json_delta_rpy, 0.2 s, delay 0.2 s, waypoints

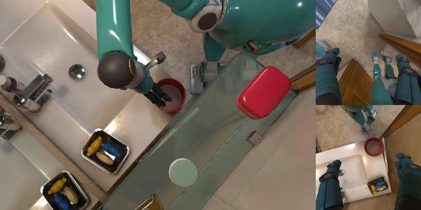R 299 -409 1154, -16 26 -95, 84 54 1, 126, tips 0 -75 146, 12 74 147, -12 74 147. L 474 242 1073, 0 0 -100, 0 -100 0, 126, tips 0 75 145, 12 -74 147, -12 -74 147. Camera 508 -400 1935, -17 1 -98, 5 100 0

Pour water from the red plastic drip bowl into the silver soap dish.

{"right": {"position": {"x": -8.9, "y": 20.5, "z": -60.0}, "rotation": {"roll": 16.2, "pitch": 9.9, "yaw": -23.2}, "thumb": {"thumb_x": 0.0, "thumb_y": 0.1, "thumb_z": 0.0}, "index": {"index_x": 0.0, "index_y": -0.1, "index_z": 0.0}}, "left": {"position": {"x": 0.0, "y": -0.3, "z": 0.1}}}
